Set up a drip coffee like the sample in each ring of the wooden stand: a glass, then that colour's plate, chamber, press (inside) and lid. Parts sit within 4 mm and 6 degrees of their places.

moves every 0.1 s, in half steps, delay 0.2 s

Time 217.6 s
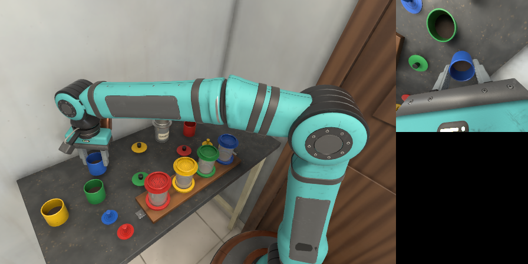C540 R435639372500600500400500498050

R631444534
R633448534
R633450534
R635452534
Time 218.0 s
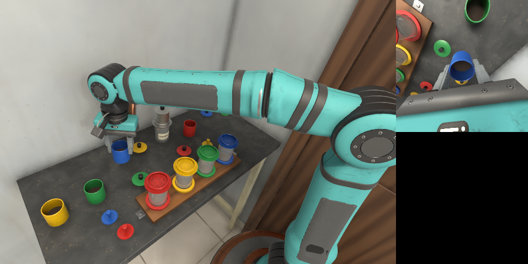C540 R456627378500600500400500498050

R635456534
R635458534
R637462534
R637466536
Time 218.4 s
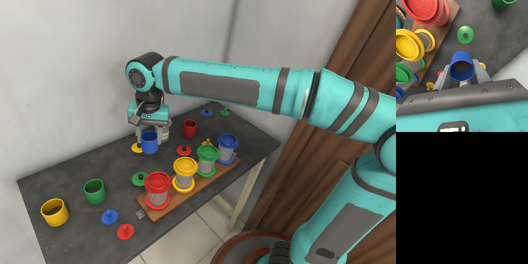C540 R475620383500600500400500498050

R639468536
R639472536
R641476536
R641480536
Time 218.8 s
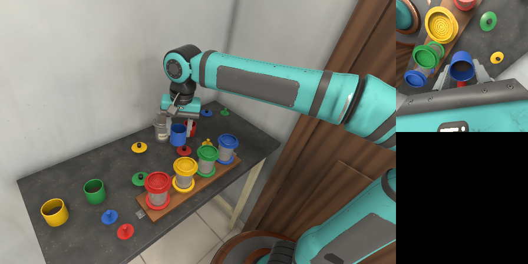C540 R500614390500600499400500498050

R639482536
R637484534
R633488534
R614496530
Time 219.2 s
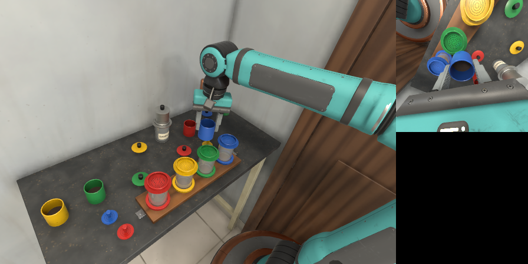C540 R523611396500600499400500498050

R586510521
R552516513
R526512506
hold
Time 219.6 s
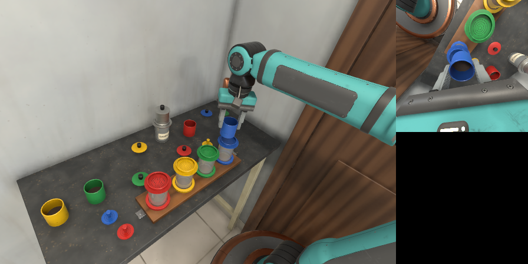C540 R540611400500600499400500498050

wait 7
R500498498
hold
hold
R500510498
R500520496
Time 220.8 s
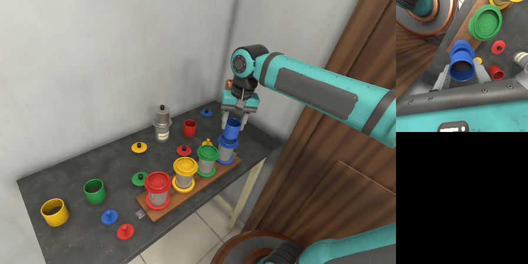C540 R542612401500600500400500498050

R500526498
R500526498
R500524498
R502520498
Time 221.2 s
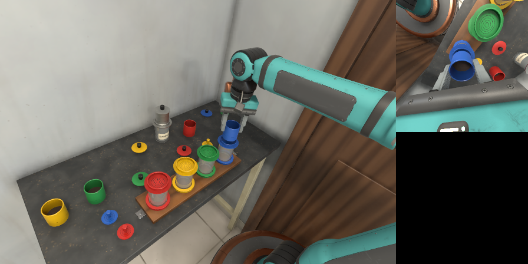C540 R542615401500600500400500498050

R502514498
R502510498
hold
hold
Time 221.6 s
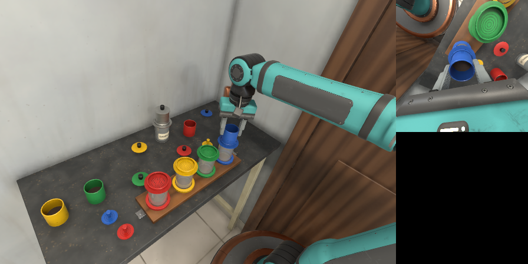C540 R542619401500600500400500498050

hold
R500498498500500500517
hold
hold
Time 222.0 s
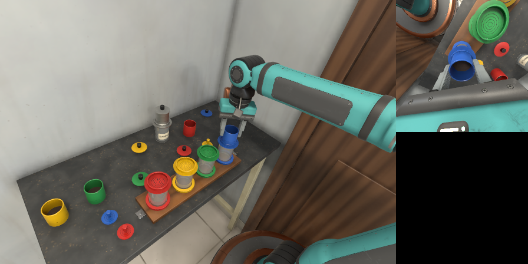C540 R542620401500600500400500498050

hold
R502496498
R502476498
R502454500
R498428504
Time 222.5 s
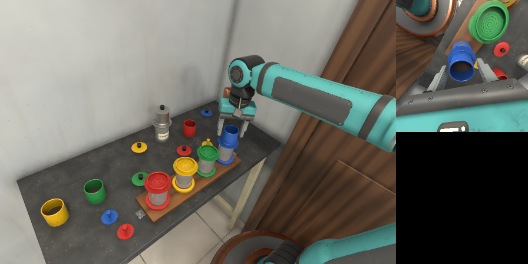C540 R542620401500600500400500498067

R492416510
R480424520500496500500
R469442531
R455472547500492500500
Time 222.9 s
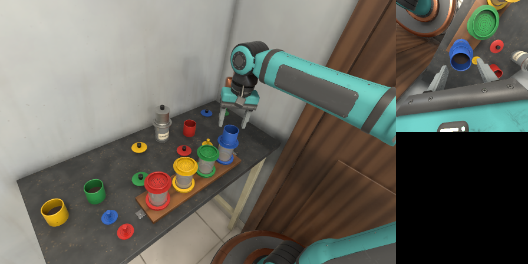C540 R541609402500600500400500498067

R444498558500492500500
R433526570500490500500
R426548576500490500500
R422562581502488500500
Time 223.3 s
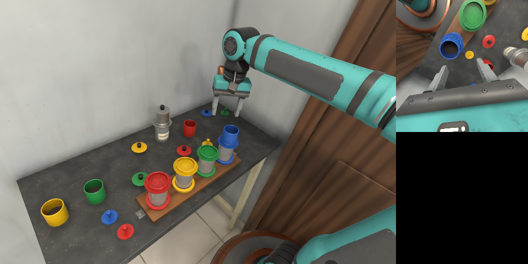C540 R533604410500600500400500494067

R421570582502488502500
R424572581502488502500
R424574580500488502500
R432578574500490500500
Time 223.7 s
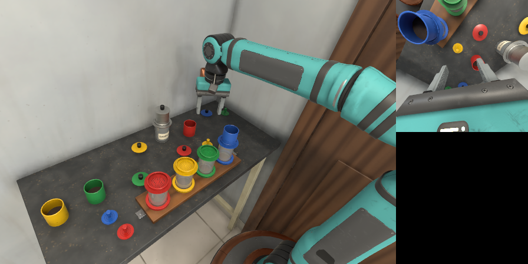C540 R521615423500600500401500488067

R440582564500492500500
R458574544
R475562524502496502500
R490538510
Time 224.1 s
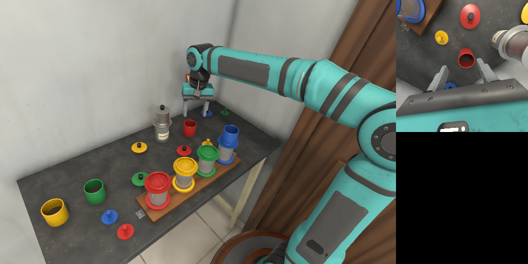C540 R510628435501600499402500482067

hold
hold
hold
hold
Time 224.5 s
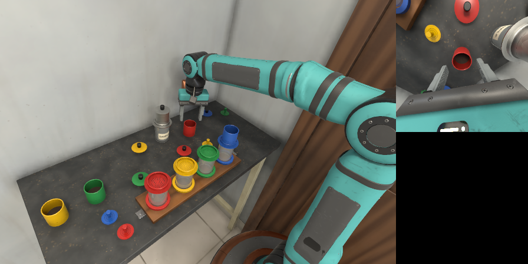C540 R507634437500600500402500481067

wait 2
R502520498
R502540498
R502552498
R502550498
R502540498
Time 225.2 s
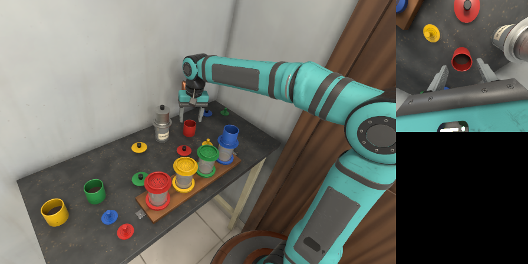C540 R507637437500600500402500481067

R500528498
R500516498
hold
hold
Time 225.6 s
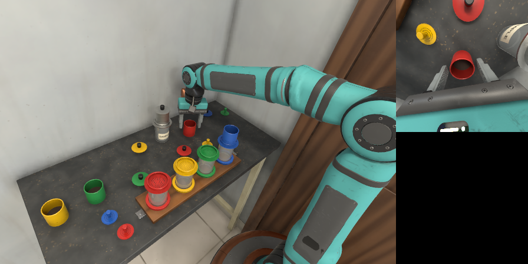C540 R507645437500600500402500481067

hold
R502498500500500500460
R502498500500500500460
R502498500500500500460
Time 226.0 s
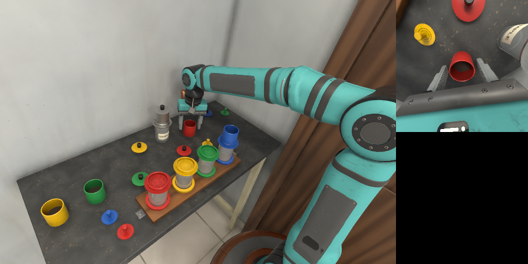C540 R507646437500600500402500481067

R500498498500500500490
R500494498500500500490
R501474494500500500490
R498450487
R493426462
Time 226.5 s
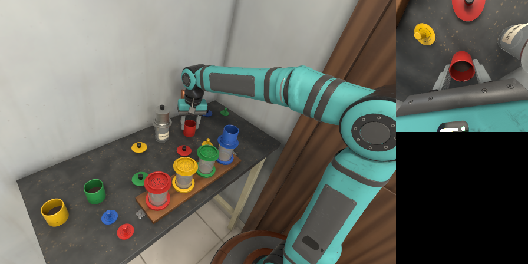C540 R507646437500600500402500481050

R485416432
R478416402
R474424385
R473432377
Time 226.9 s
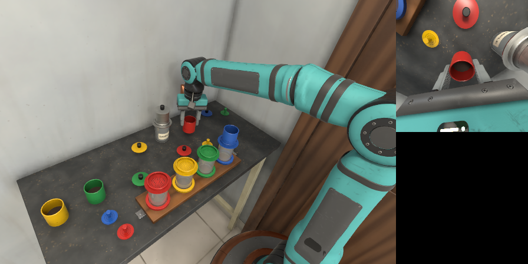C540 R506636432500600500402500481050

R472438372
R472440370
R471444368
R469450366
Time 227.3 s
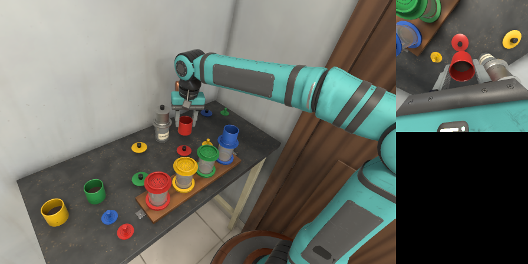C540 R502625413500600501402500481050

R470454364
R470460364
R470466362
R468472359
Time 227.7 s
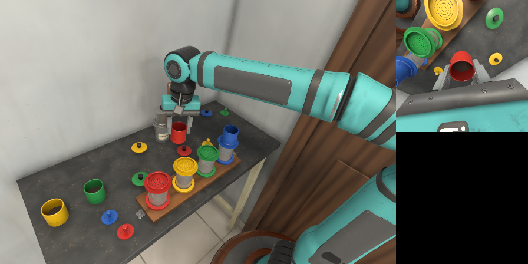C540 R496616392500600501402500481050

R468476359
R470480364
R472488374
R479502400
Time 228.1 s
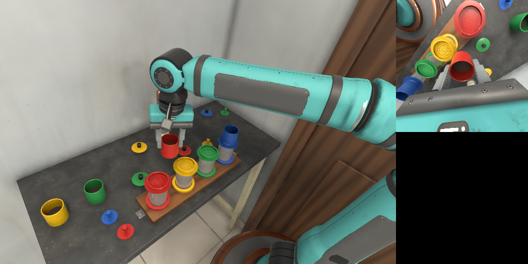C540 R491612370500600501402500481050

R485514432
R493514462
hold
hold
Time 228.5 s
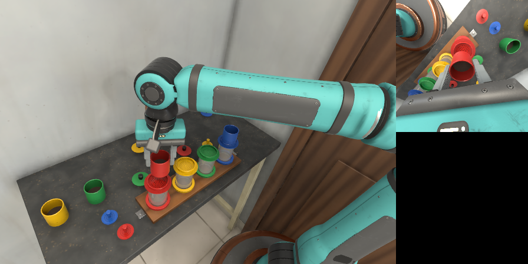C540 R487611352500600501402500481050

hold
hold
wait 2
R500510498
R500520498
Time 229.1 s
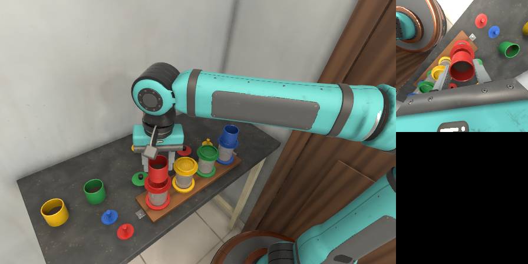C540 R486612350500600500402500481050

R500526498
R502526498
R502522498
R502518498
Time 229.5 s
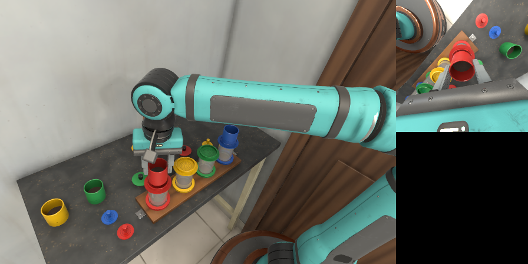C540 R486616350500600500402500481050

R502514500
R502510500
hold
hold
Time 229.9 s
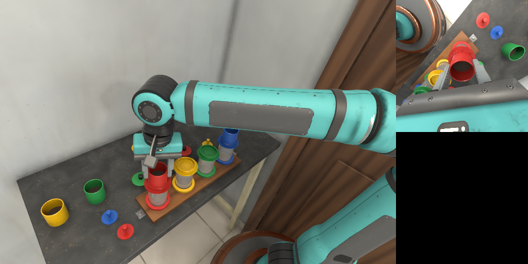C540 R486619350500600500402500481050

hold
R502498498500500500517
hold
hold
hold
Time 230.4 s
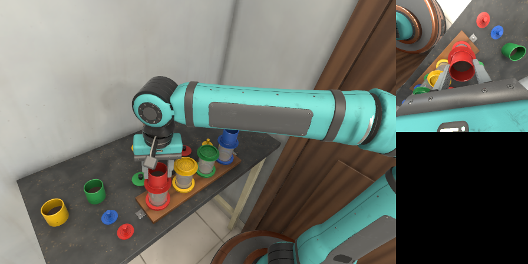C540 R486620350500600500402500481058

R502494498
R502474498
R500450498
R491428496
R475420493
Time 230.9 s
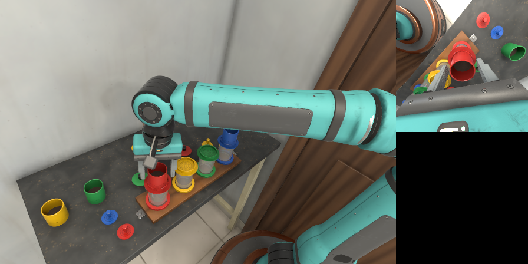C540 R486619350500600500402500481067

R446440485
R417470478
R394506471
R380532468
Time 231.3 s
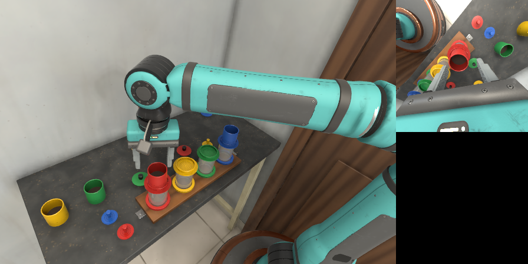C540 R483608349500600500402500481067

R374548467
R374554467
R374556465
R374556465
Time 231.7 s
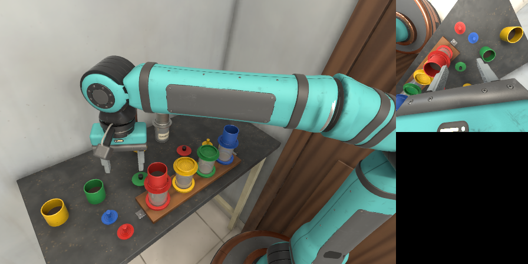C540 R464611345500600500402500481067

R374556465
R374556467
R378558468
R388558470
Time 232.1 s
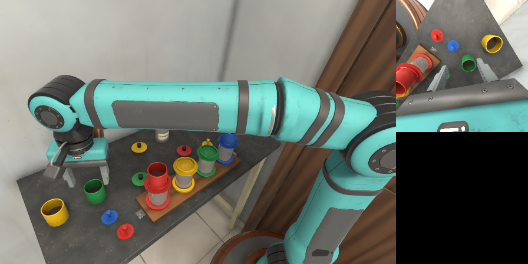C540 R443620339500600500402500481067

R413554477
R442548485
R471530490
R489514496
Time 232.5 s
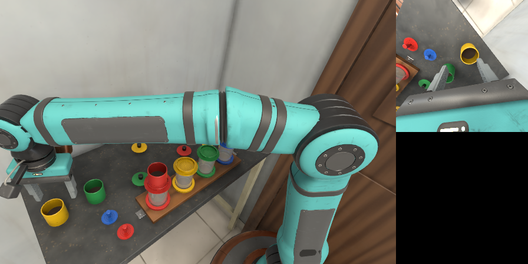C540 R424630334500600500402500481067

hold
hold
hold
hold
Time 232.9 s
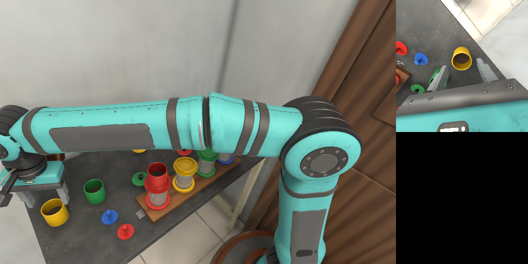C540 R420634333500600500402500481067

hold
hold
hold
R504496501
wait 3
R504518501
R504538501
R504552501
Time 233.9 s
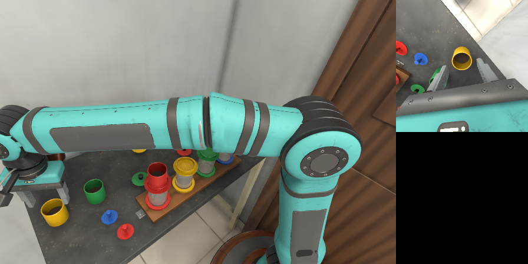C540 R420634333500600500402500481067

R502550498
R502540498
R502528498
hold
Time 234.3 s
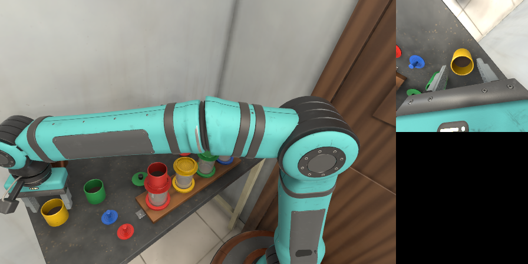C540 R420642334500600500402500481067

hold
hold
R502498500
hold
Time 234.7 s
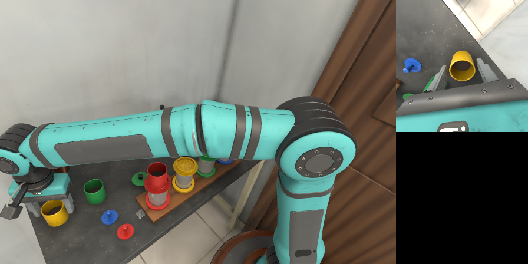C540 R420646333500600500402500481067

hold
R502498498500500500460
R502496498500500500460
R502496498500500500460
R502496500500500500490
R504484501500500500490
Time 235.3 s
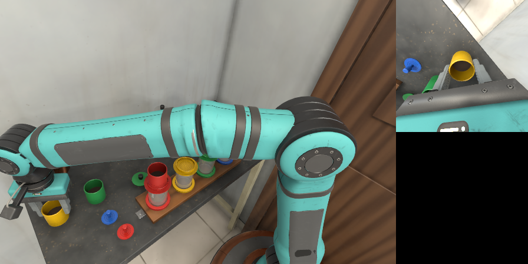C540 R420646333500600500402500481051

R504464501500500500490
R512434502
R523404507
R540388514
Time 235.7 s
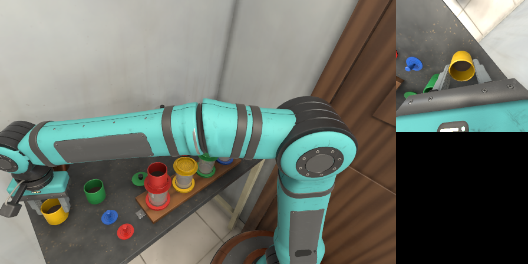C540 R420643334500600500402500481051

R557382521
R574388527
R587398533
R599410538
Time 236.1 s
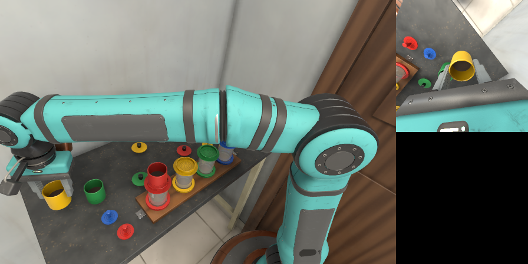C540 R427626336500600500402500481051

R606420541
R612428542
R616436543
R619444546
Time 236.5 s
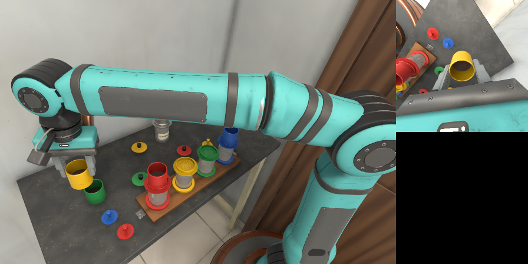C540 R442611342500600500402500481051

R623452547
R625460549
R627470549
R629482550
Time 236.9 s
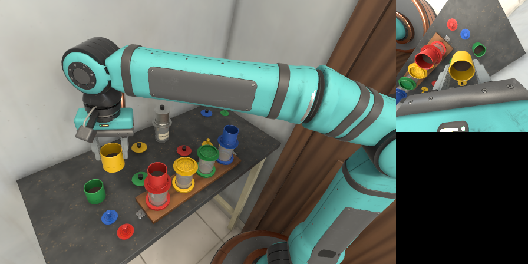C540 R461603350500600500402500481051

R631492550
R631500550
R629508548
R619522546
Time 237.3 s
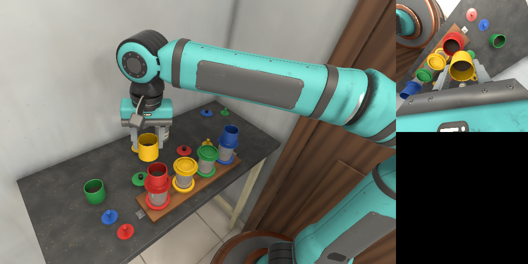C540 R482600358500600500402500481051

R606542539
R582556530
R551560518
R527548509
